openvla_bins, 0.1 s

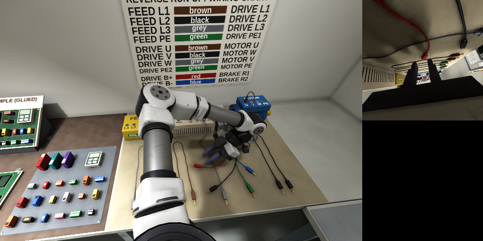R 106 152 656, -69 62 38, 22 67 -71, 26. Base. Head -6 43. Camera 609, 0 -73 -69

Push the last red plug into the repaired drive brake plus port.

123 134 130 128 129 129 75 128 128 128 128 128
